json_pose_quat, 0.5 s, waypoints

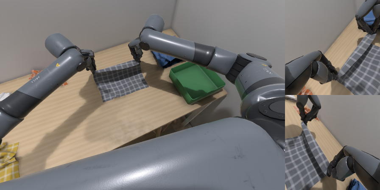R 602 -121 125, -15 -4 -99, 84 52 -15, 0, tips 17 39 123, 23 47 124, 6 51 124, -13 48 121. L 583 113 139, -16 -3 -99, -97 21 15, 0, tips 13 -39 124, 24 -49 124, 6 -52 125, -13 -48 121. Base. Camera 112 -17 661, 44 -12 -89, -26 -96 0
{"right": {"position": [0.602, -0.121, 0.125], "rotation": [0.057, -0.489, -0.869, 0.053], "gripper": 0.000, "thumb": [0.017, 0.039, 0.123], "index": [0.023, 0.047, 0.124], "middle": [0.006, 0.051, 0.124], "ring": [-0.013, 0.048, 0.121]}, "left": {"position": [0.583, 0.113, 0.139], "rotation": [0.071, 0.628, -0.774, -0.037], "gripper": 0.000, "thumb": [0.013, -0.039, 0.124], "index": [0.024, -0.049, 0.124], "middle": [0.006, -0.052, 0.125], "ring": [-0.013, -0.048, 0.121]}, "base": [0.000, 0.000, 0.000]}

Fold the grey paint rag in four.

{"right": {"position": [0.579, -0.124, 0.110], "rotation": [0.006, -0.487, -0.873, 0.008], "thumb": [0.020, 0.063, 0.111], "index": [0.023, 0.034, 0.118], "middle": [0.006, 0.043, 0.121]}, "left": {"position": [0.556, 0.109, 0.123], "rotation": [0.011, 0.633, -0.774, -0.005], "thumb": [0.021, -0.070, 0.111], "index": [0.022, -0.033, 0.117], "middle": [0.006, -0.042, 0.120], "ring": [-0.012, -0.048, 0.121]}}
